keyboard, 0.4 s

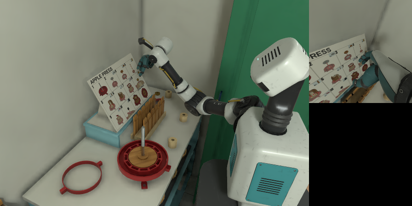R -58 532 1128, -45 89 -6, -11 1 99, 62, tips 15 8 125, 24 85 125, 6 85 125, -10 40 66, -21 39 60. Base. Camera 1727, 2 55 84, 100 -3 0

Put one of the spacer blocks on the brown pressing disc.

> a2 r46 w62 e15 j1
